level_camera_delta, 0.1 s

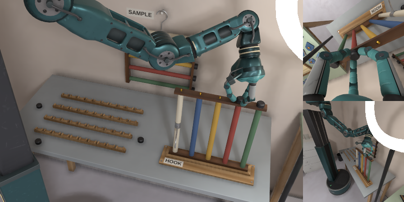R 303 695 844, 0 100 0, -25 0 97, 23, tips 0 -17 152, 19 11 152, -18 11 152. Base. Camera 1759, 1 64 76, 100 -2 0

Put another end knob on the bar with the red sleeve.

R500493500500500500505t500496500i503502500m497502500
